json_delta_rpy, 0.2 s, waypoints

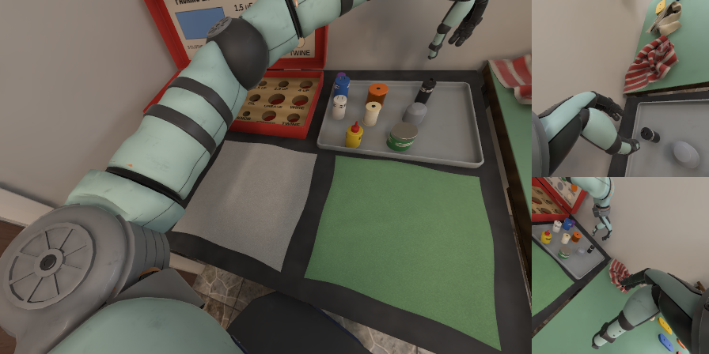R 477 -205 272, 0 0 -100, 96 29 0, 81, tips 13 -10 103, 18 89 104, 3 90 105. L 726 60 134, -1 0 -100, -90 43 1, 45, tips 13 -11 105, 18 -68 106, 4 -69 105. Base. Head 38 42. Camera 227 51 385, 33 46 -83, 58 -79 -20

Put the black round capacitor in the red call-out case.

{"right": {"position": {"x": -0.2, "y": -0.1, "z": 0.1}}, "left": {"position": {"x": 4.2, "y": -2.6, "z": -20.7}, "rotation": {"roll": 0.0, "pitch": -0.1, "yaw": 0.0}, "grip": 0.18, "thumb": {"thumb_x": 2.0, "thumb_y": -24.0, "thumb_z": -5.0}, "index": {"index_x": 0.0, "index_y": 15.0, "index_z": -3.0}, "middle": {"middle_x": 0.0, "middle_y": 9.0, "middle_z": -2.0}}, "head": {"pan": 0.1, "tilt": -0.2}}
